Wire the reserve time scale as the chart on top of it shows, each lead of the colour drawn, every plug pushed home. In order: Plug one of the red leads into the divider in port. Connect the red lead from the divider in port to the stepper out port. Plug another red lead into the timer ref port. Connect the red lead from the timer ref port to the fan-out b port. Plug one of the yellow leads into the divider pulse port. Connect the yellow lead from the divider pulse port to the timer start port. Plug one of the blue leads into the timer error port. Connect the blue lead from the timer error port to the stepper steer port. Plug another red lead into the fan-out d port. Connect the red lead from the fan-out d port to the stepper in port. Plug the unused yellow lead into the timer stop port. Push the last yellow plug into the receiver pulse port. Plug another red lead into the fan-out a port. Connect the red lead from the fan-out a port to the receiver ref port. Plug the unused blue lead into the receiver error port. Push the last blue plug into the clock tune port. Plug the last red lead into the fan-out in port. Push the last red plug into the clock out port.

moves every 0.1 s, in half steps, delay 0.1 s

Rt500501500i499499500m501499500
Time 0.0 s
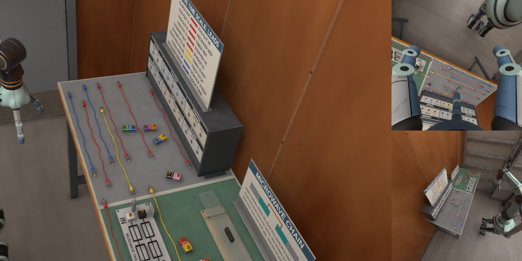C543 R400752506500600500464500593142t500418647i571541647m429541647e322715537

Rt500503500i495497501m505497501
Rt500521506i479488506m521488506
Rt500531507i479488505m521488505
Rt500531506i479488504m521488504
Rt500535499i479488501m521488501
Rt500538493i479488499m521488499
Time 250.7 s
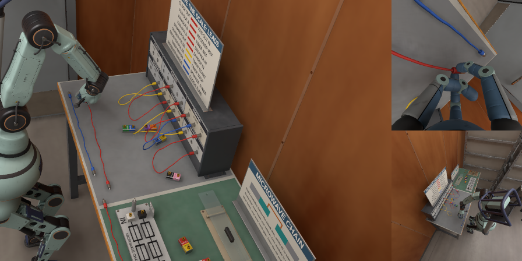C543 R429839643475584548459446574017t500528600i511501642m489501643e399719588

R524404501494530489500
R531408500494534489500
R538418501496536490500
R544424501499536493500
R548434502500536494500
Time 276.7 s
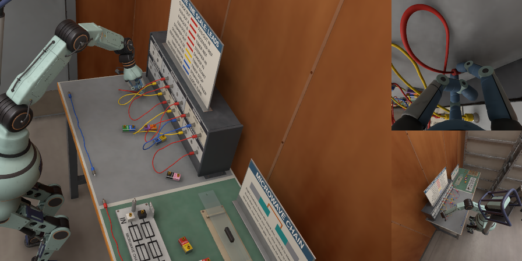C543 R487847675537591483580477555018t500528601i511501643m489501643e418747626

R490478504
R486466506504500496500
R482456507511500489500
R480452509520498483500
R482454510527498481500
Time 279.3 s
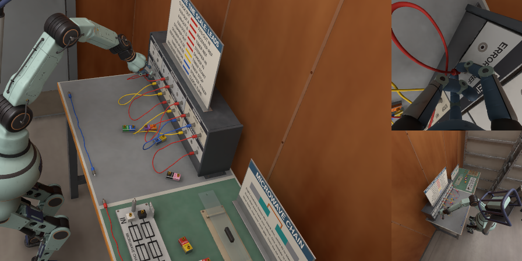C543 R496827686559577524571436531018t500528601i511501643m489501643e412734614

hold
R507498501500502506500
R510498504497502511500
R511500506
R513502507
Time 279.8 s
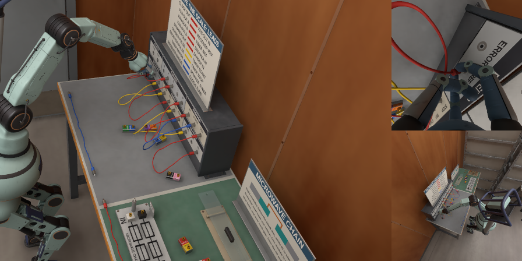C543 R497827687556580523574440531018t500528601i511500642m489500642e413735614

hold
R509502503
R509502503
hold
hold
R510504501
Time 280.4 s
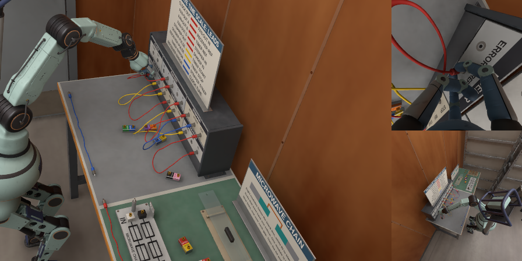C543 R497827687555580523574440531018t500528601i511498641m489498641e413736615

R513504504
R514504506
R514504506
R514502506
R514500506
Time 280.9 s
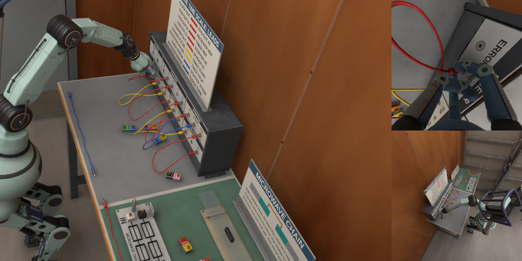C543 R498827687555580523574440531018t500528601i511497640m489496640e414736615

R517502506
R517502506
R516502507
R516502507
hold
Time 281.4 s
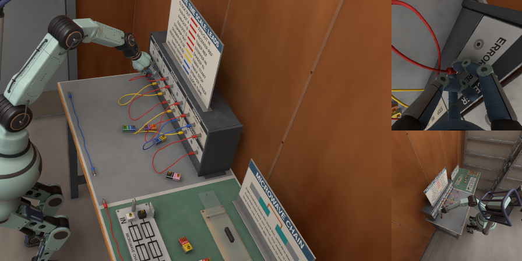C543 R500827688555580523574440531019t500528601i511494640m489495640e415737616

hold
R503502500
R494502497
R489502494
R487502493
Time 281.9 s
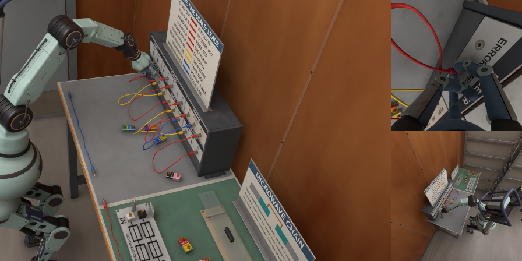C543 R499827688555580523574440531018t500528601i511498641m489498642e415737615

R490502496
hold
hold
hold
R504496501
R510496504
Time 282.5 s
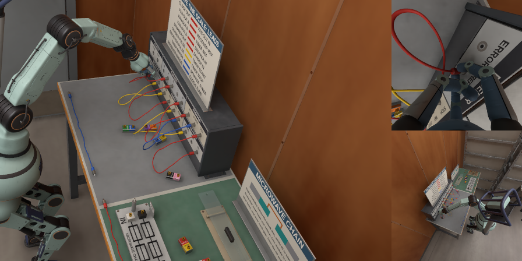C543 R498828687555580523574440531018t500528601i511502643m489503643e414736615

R511496506
R513498504
R514498506
R514498506
R511500506
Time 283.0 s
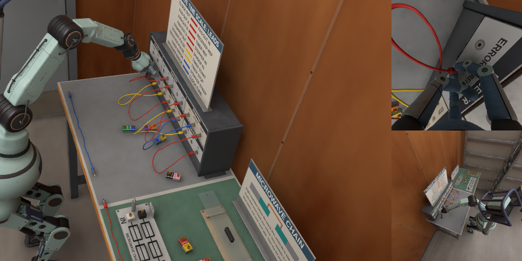C543 R500827688555580523574440531018t500528601i511497641m489497641e415737616

hold
hold
R511502506
R513502507
hold
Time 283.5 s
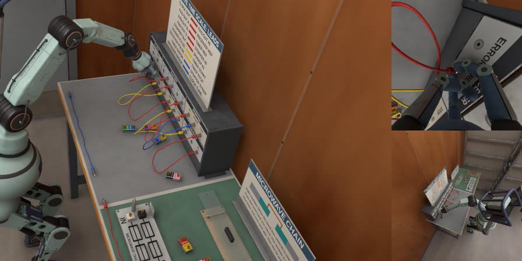C543 R500827688555580523574440531019t500528601i511495640m489495640e415737616

hold
R501502501
R496504499
R491504497
R490504496
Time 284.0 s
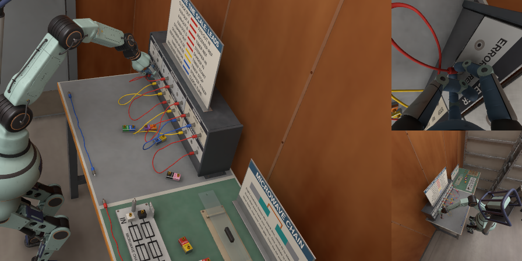C543 R499827688555580523574440531018t500528601i511497641m489498641e415737616

hold
hold
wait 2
Ri499502498m501502498
Ri508505499m492505499
Ri509505499m491505499
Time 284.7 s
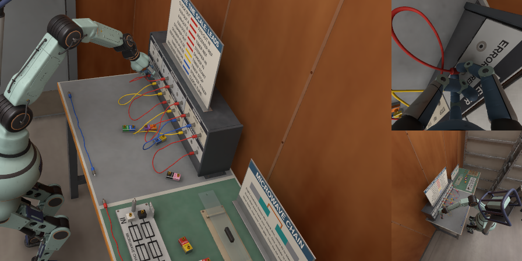C543 R498828687555580523574440531018t500528601i512501642m489502642e414736615

Rt500500501i509504498m491504498
Ri507505502m493505502
Rt500500502i501504504m499504504
Rt500500501i497503504m503502504
Ri497501503m503501503
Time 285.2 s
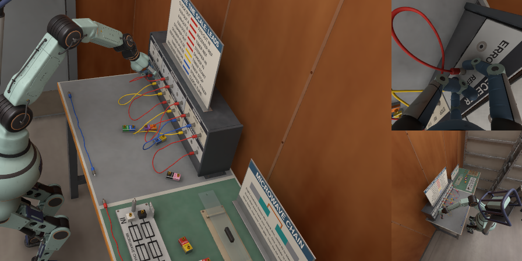C543 R498828687555580523574440531035t500528602i522509643m478509643e414736615

Ri498501502m502500502
Rm501501501
Ri499500501
hold
R499496499i499500500
R494482497
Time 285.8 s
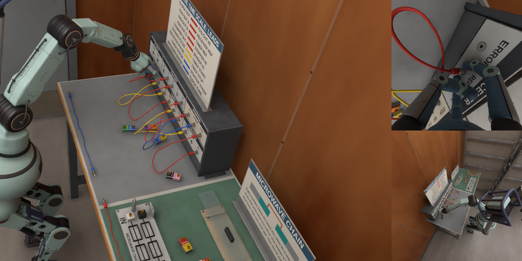C543 R498828687555580523574440531032t500528602i519510647m481511646e414736615

R486466494500498500500
R479442490499488501500
R472424486494478500500
R464416482494470497500
R457422481494466497500
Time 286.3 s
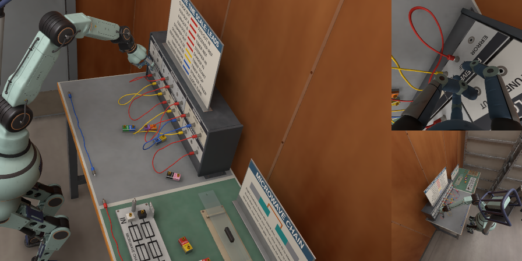C543 R493813685553580527569440540031t500528602i518511647m481511646e409730609

R446442478492464500500
R436466474490462504500
R429486472490462504500
R426498472490464504500
R426506472492462506500
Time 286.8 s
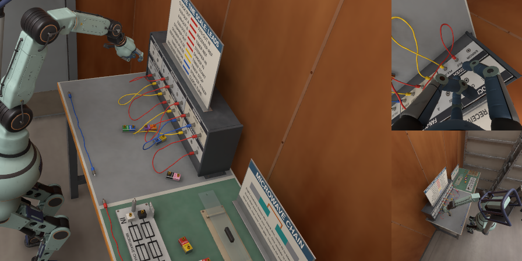C543 R476802679541583538551445566031t500528602i518511647m481511646e398720595

R428512474492462506500
R428516474492462506500
R426518472494462506500
R428520471496462504500
R426524472496462504500
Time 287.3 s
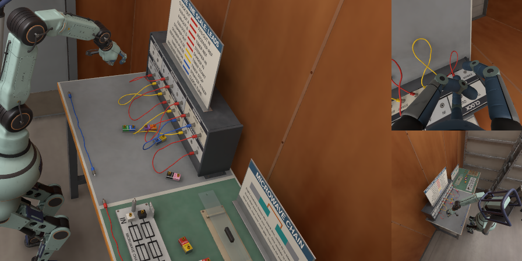C543 R455806672524587544526451583031t500528602i518511647m481511646e389716585

R425526474499460504500
R425528474501460504500
R425532471501462504500
R425534471503462503500
R425538471504462504500
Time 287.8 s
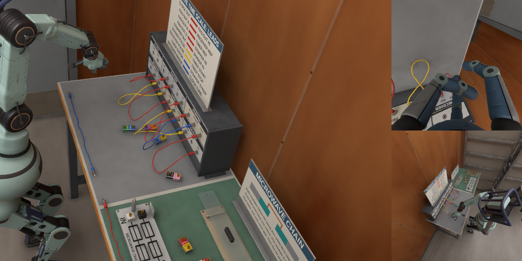C543 R434814665505587549496451587031t500528602i518511647m481511646e383715578

R425546471504462504500
R423556472506460506500
R428564474506462506500
R440578478506466508500
R453584482504470510500
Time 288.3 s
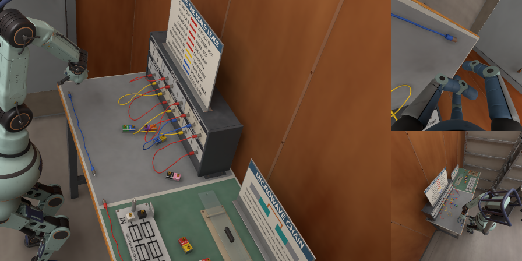C543 R413828658484584552469446578031t500528602i518511647m481511646e382714577

R473572490503480506500
R486554494500488503500
R494530497
hold
R501500499500500500500
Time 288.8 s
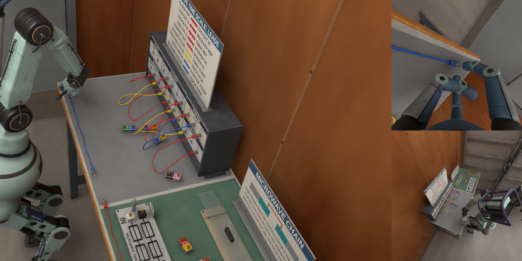C543 R407843656473582550462443573031t500528602i518511647m481511646e394718589

hold
R500502500
R500514503
R501526504
R504528504
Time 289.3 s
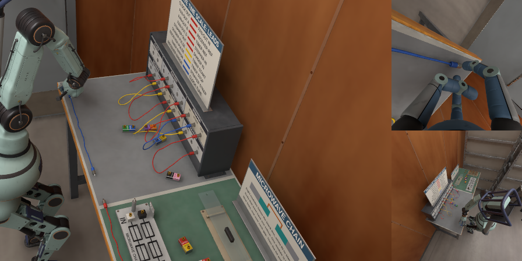C543 R408845656473582550462443573031t500528602i518511647m481511646e395719590

R503524503
R500518500
R500512500
R500506500
hold
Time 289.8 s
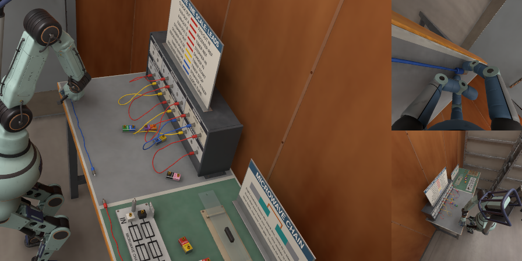C543 R408850656473582550462443573031t500528602i518511647m481511646e400721595

hold
R500498500
hold
R500498500
hold
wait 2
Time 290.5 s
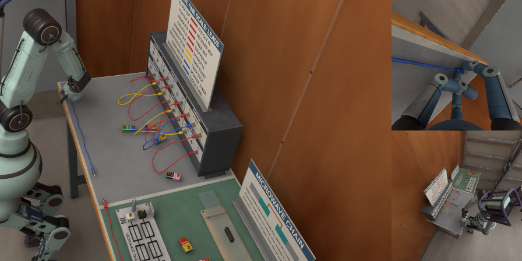C543 R408850656473582550462443573031t500528602i518511647m481511646e400721595

Ri492495500m509495500
Ri482490490m517490491
Ri482490490m518490490
Ri483490489m517490489
Ri482494488m518494488
Ri481496488m519496488
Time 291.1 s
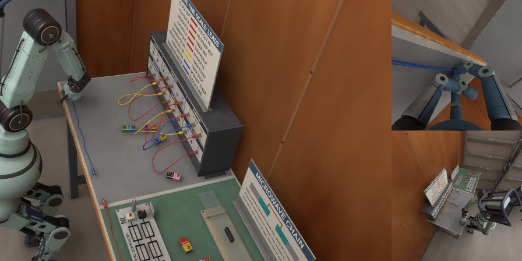C543 R408850656473582551462443573018t500528602i511501643m489502643e399721595

Rt500500499i481498489
Rt500500498m519498489
Rt500500499
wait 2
R500488500
R500474500500502500500
R503456500500508500500
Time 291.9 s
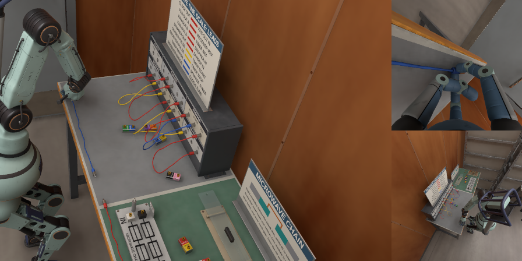C543 R408849656473582550462443573017t500528601i510501642m489502642e399721594

R507440504499514501500
R517420511497520500500
R527406518497526500500
R541408526496532501500
R555418535494534500500
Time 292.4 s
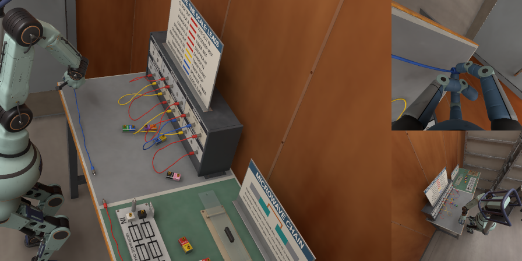C543 R412830659481583553473444578017t500528601i510501642m489502642e385715580

R565432542493536501500
R570446543492536503500
R571460545492536503500
R571470545492538503500
R568480545492538503500
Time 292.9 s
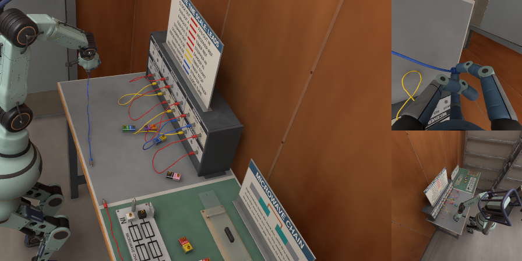C543 R430813669497587550501450587017t500528601i510501642m489502642e385715580

R568486545493538501500
R567488543494538500500
R567490540494538500500
R564494538496538499500
R563498539497538497500
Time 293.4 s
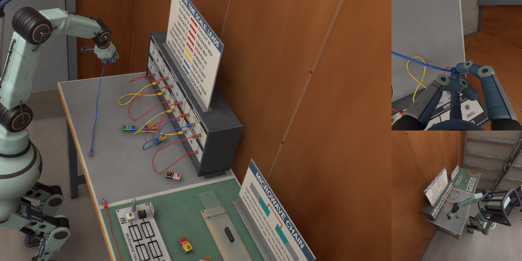C543 R449809680511590542533457584017t500528601i510501642m489502642e393718591

R561500540500538497500
R560504539501538496500
R560508536501538496500
R557514533501538496500
R555526532501538496500
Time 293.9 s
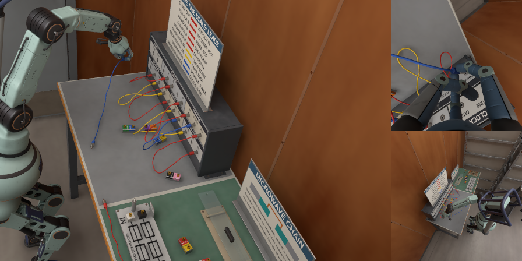C543 R466809690526590534559457568017t500528601i510501642m489502642e401724603

R551538531501538496500
R545550525500538494500
R540556519500536494500
R536552518501530496500
R534542517501524496500
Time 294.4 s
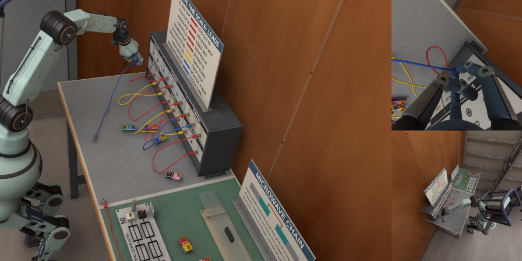C543 R480820697539589522578455544017t500528601i510501642m489502642e409734616

R530526512501514496500
R523514508
hold
hold
R500500500
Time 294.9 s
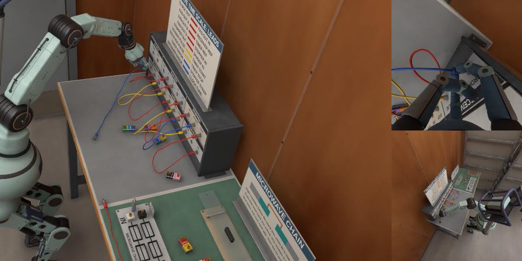C543 R487826700544588518581453534017t500528601i510501642m489502642e413740622

hold
hold
hold
R504500501
R509498506
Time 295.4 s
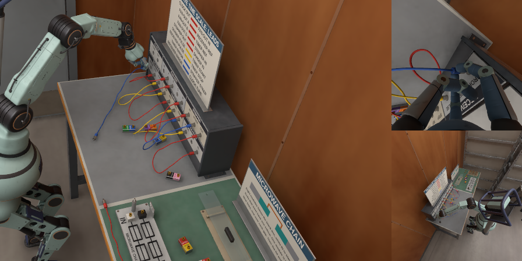C543 R488826700544588518581452534017t500528601i510501642m489502642e413740622

R511500506500502500500
R511500506
R511500506
R511498506
R514500506
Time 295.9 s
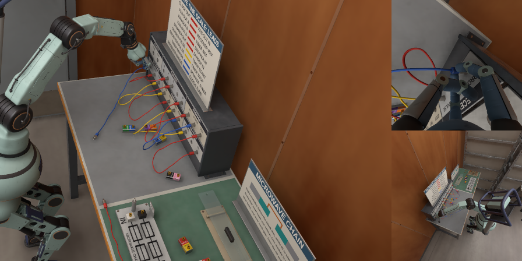C543 R490826701544588518581453533017t500528601i510499642m489501642e414742624

R516500507
hold
R509500503500500500500
hold
hold
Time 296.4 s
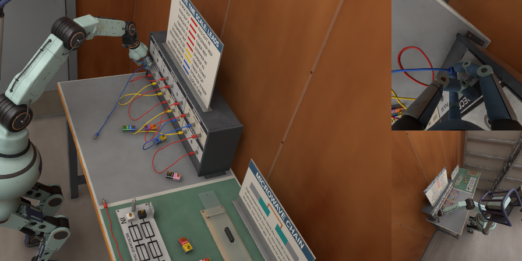C543 R492826702543588518582453534018t500528601i510497641m489497640e415744625

hold
R509502506
R511502506
R513502507
R516502507
R516502507
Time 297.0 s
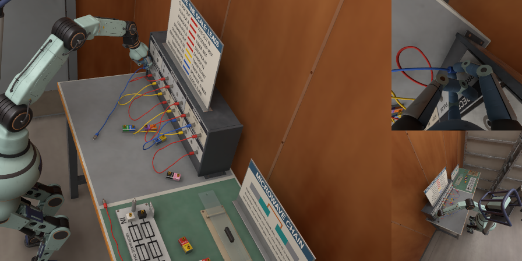C543 R492826702543588518582453534018t500528601i510495640m489495640e416744625

R516504507
R516502507
R516502507t500500499
R514500506t500499498
R516500507t500498496
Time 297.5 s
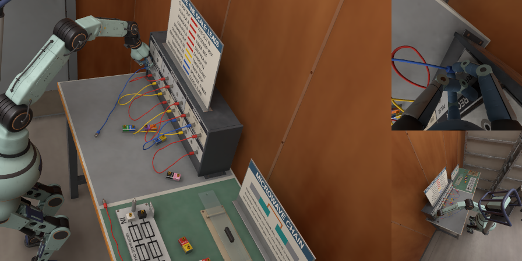C543 R494827703543588518582453534019t500528601i510494639m489493639e417746626

Rt500497498
Rt500499499m520508493
R504502501
R497502497
R490502496
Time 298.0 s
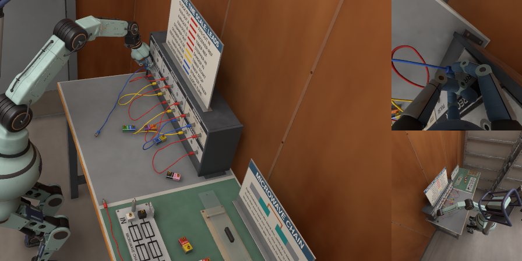C543 R494826703543588518582453534018t500526598i510493639m488493639e417746626

R489502494
R491502497
hold
hold
hold
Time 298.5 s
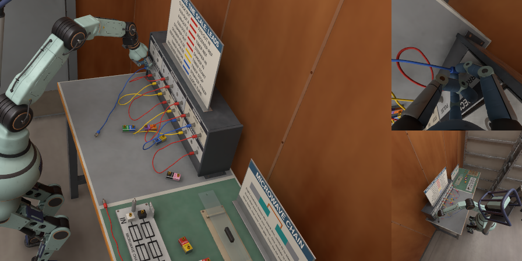C543 R492827702544588518582453534015t500526598i510500642m489500642e416744625

hold
R506498503
R511496506
R514498506
R516498507
R516498507
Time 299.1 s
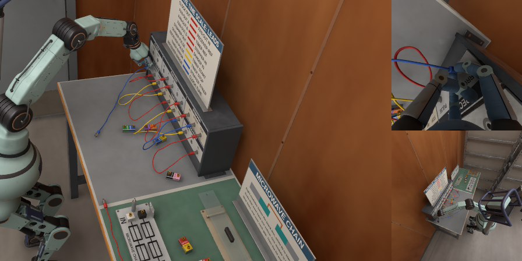C543 R493827702543588517582453534016t500526598i510497641m489497641e416745626

R517500508
hold
hold
hold
hold
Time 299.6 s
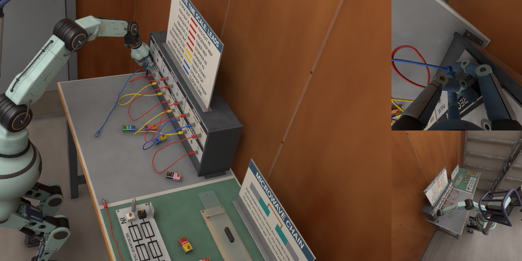C543 R494826703543589517582454534018t500526598i510493639m488493639e417746626

R514500506
R516498507
hold
hold
hold
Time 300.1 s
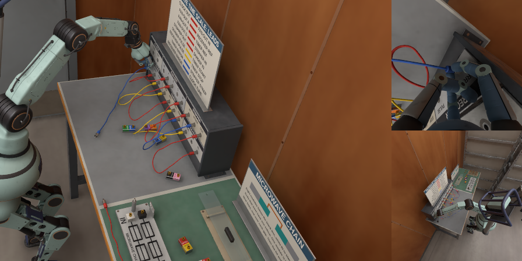C543 R494826703543589517582454534019t500526598i510492639m488492639e417746626

hold
hold
hold
hold
hold
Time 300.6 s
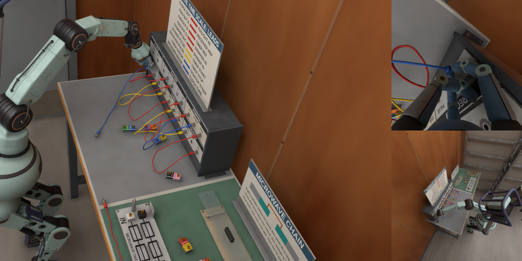C543 R494826703543589517582454534019t500526598i510492639m488492639e417746626

hold
hold
hold
hold
hold
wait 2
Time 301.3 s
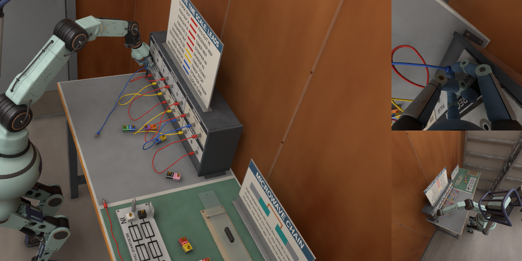C543 R494826703543589517582454534019t500526598i510492639m488492639e417746626

hold
hold
hold
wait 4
R514500506
R516498507
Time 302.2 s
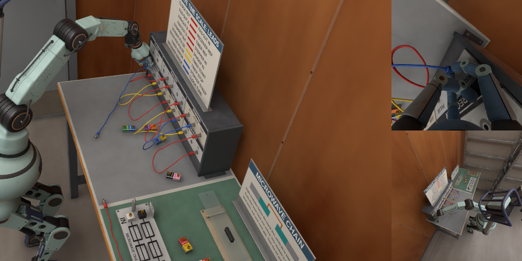C543 R494826703543589517582454534019t500526598i510492639m488492639e417746626

R518498507
hold
Rt500503504
Rt500503500
Rt500501496
